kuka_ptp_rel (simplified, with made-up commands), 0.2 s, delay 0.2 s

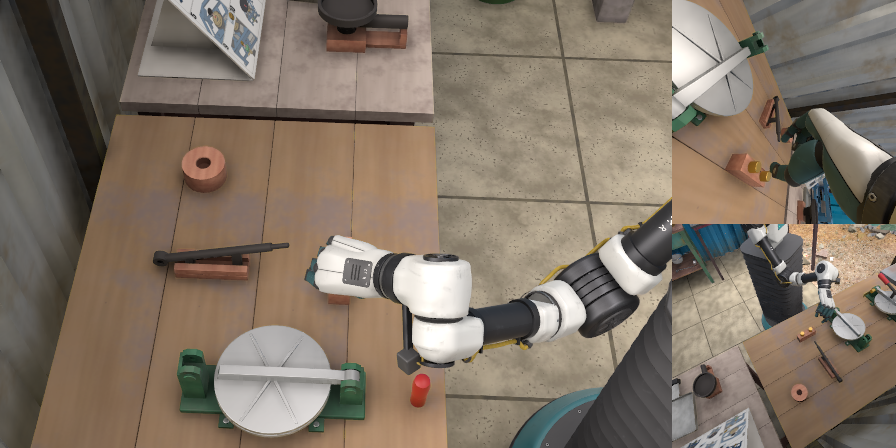R joints 30 3 91 -46 -87 9, 524 -394 127, -17 -56 -81, 85 -50 16, 22, tips 15 21 124, 15 73 126, 6 43 75, -10 40 66, -21 39 59. Torso joints 329. Base. Camera 827 157 1148, -28 -50 -82, -89 46 1

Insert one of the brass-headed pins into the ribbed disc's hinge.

PTP_REL {A1 -2.59, A2 1.39, A3 0.67, A4 2.39, A5 1.62, A6 -2.92}
GRIP(21.5)
